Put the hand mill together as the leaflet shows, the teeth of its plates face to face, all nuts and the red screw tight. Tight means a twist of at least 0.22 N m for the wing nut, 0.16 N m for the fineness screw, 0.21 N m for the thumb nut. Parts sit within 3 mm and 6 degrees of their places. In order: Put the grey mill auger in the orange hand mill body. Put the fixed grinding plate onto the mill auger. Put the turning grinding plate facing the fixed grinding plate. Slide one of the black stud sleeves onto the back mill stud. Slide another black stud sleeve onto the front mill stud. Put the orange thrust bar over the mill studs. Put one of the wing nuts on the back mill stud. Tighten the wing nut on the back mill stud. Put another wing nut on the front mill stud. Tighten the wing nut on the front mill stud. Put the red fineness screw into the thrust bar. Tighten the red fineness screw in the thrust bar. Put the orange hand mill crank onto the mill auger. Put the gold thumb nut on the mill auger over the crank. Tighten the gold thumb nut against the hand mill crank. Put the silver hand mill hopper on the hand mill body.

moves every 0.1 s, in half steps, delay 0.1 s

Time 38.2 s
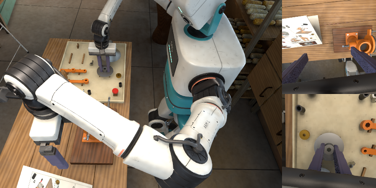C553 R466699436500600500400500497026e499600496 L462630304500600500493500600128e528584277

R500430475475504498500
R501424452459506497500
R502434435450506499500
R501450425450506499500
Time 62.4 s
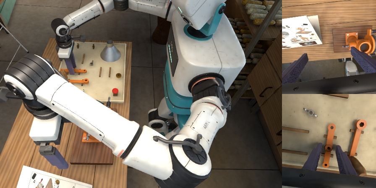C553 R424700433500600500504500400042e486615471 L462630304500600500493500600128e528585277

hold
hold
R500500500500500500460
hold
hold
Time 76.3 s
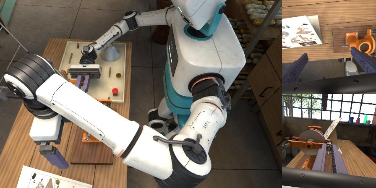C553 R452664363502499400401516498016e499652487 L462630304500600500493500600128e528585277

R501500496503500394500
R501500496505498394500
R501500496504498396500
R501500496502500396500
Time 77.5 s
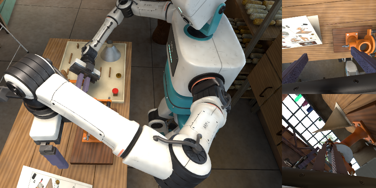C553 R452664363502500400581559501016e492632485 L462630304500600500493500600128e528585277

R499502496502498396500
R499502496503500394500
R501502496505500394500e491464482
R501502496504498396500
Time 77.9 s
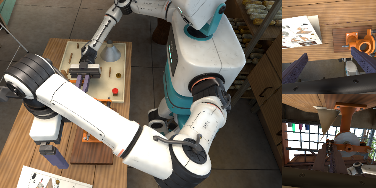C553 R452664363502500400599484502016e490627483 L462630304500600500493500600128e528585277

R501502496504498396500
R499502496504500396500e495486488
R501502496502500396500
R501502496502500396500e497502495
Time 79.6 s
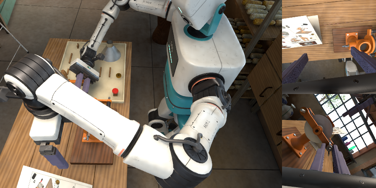C553 R452665363503500400434425499033e487618476 L462630304500600500493500600128e528584277

hold
hold
R499498502500500506500
R499498502500500546500
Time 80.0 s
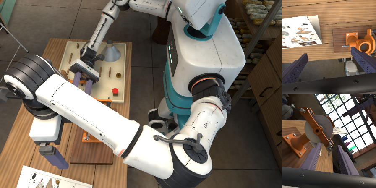C553 R452665363502500400434425499047e487618476 L462630304500600500493500600128e528584277

R499500502499500588500
R499502504497500606500
R499500504497500608500e505522516
R499500502497500608500
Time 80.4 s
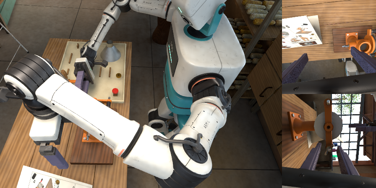C553 R452665363503500400493400500047e488622479 L462630304500600500493500600128e528584277

R502498501499500609500
R501498503499500609500e509522518
R499500502497500608500
R500502500497500608500
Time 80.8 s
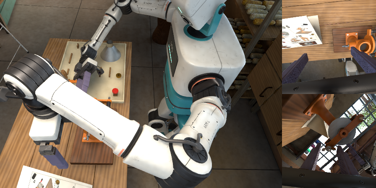C553 R452664363503500400569428502047e490626483 L462629304500600500493500600128e528584277

R500502500497500608500e507526511
R500498500497500608500
R500500500497502608500
R500500500497502608500
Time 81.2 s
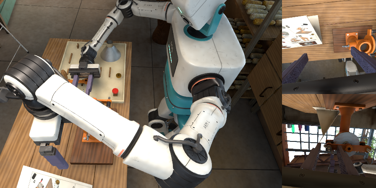C553 R452664363502500400600502502047e492633485 L462630304500600500493500600128e528584277

R502500501499500609500
R500500500499500609500
R500500500497500608500e510526503
R500500500497500608500
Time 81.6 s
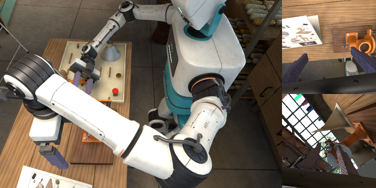C553 R452664363502500400565576502047e494640487 L462630304500600500493500600128e528584277

R500500500497500608500
R500502500497500608500
R500500500497500608500
R500500500497500608500
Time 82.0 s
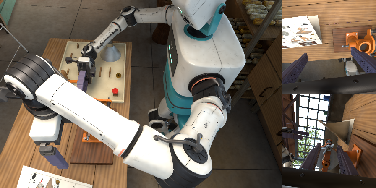C553 R452665363502500400488599500047e497647487 L462630304500600500493500600128e528584277

R500500500496500604500
R500500500498500584500e509520499
R500500500499500556500
R500500500499500529500
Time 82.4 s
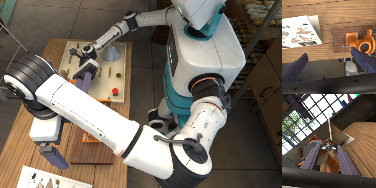C553 R452665363502500400427568499047e500653487 L462630304500600500493500600128e528584277

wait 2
R500500500500500500460
R500500500500500500460
R500500500500500500460
hold
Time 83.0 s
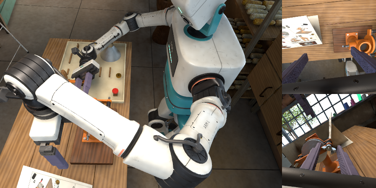C553 R452665363502500400421562498047e500654487 L462630304500600500493500600128e528584277

R500500500500500500490
R500500500500500500490
R500500500501500492490
R500500500500500456500
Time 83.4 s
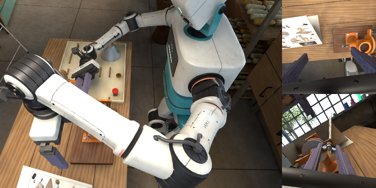C553 R452665363502500400422562498038e500654487 L462630304500600500493500600128e528584277

R500500500501500418500
R500500500502500402500
R500500500503500398500e486464504
R500500500503500398500
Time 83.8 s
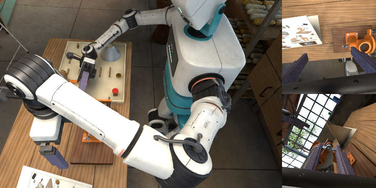C553 R452664363502500400472596499038e499651487 L462630304500600500493500600128e528584277

R498500499503500400500
R498500499503500400500
R498502499503500398500
R498502499503500398500e485464495
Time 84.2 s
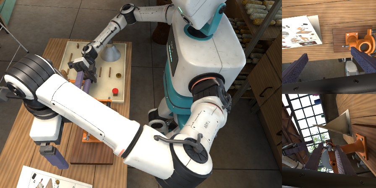C553 R452664363502500400547588501038e496644488 L462630304500600500493500600128e528584277

R498502499503500398500
R500502500503498398500
R500502500503498398500
R500504500503498398500
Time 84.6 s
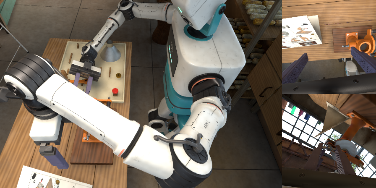C553 R452664363502500400595530502038e493637487 L462630304500600500493500600128e528584277

R500504500503498400500
R500504500503498400500e490466486
R500504500503498398500
R502504501503498398500
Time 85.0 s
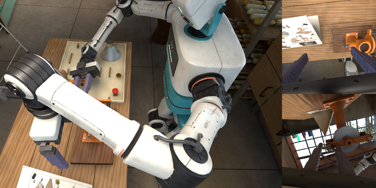C553 R452664363502500400589455502038e491631484 L462629304500600500493500600128e528584277

R502504501503498398500
R503502499503498398500
R503502499503498400500e490474480
R503502499501498399500
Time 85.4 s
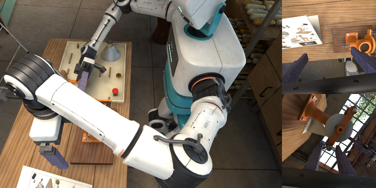C553 R451664363502500400532405500038e490625482 L462630304500600500493500600128e528584277

R502502501502498398500
R502502501502498398500
R503502499501500406500e495480482
R502500501502500442500
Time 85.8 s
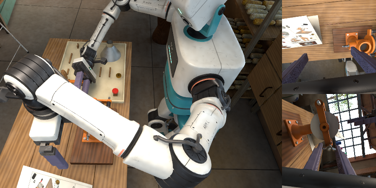C553 R452664363502500400457410499038e488620478 L462630304500600500493500600128e528585277

hold
R502500501499500497500
hold
hold
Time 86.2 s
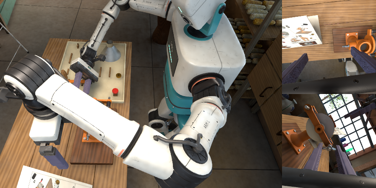C553 R452665363502500400442419499038e488618477 L462630304500600500493500600128e528584277

R502500501500500500514
R502500501500500500509
hold
hold
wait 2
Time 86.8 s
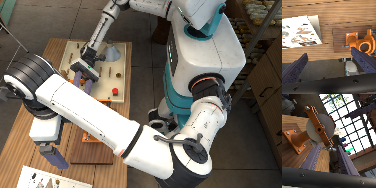C553 R452665363502500400442419499047e488618477 L462630304500600500493500600128e528584277

R498500499499500508500
R500500500497500547500
R500500500497500587500
R500498500498500604500
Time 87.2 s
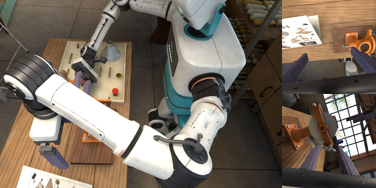C553 R452665363502499400463407500047e488619478 L462630304500600500493500600128e528584277

R500498500499500609500e505514512
R500500500499500609500
R500500500499500609500
R500500500497500608500
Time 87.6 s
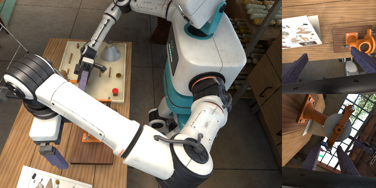C553 R452665363502500400544410501047e489624481 L462630304500600500493500600128e528584276

R500498500497500608500
R500500500499500609500
R502500501499500609500e508526513
R502500501497500608500
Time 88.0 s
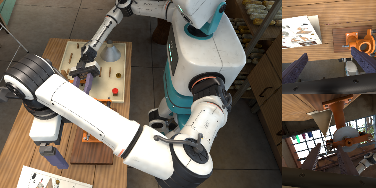C553 R452664363502501400596472502047e491630484 L462630304500600500493500600128e528584276

R500500500497500608500
R500500500497500608500e508526507
R500500500497500608500
R500500500497500608500
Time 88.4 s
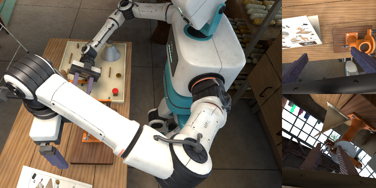C553 R452664363502500400586552502047e493637486 L462630304500600500493500600128e528584277

R500500500497502608500
R500500500497502608500
R500500500499500609500
R500502500499500609500
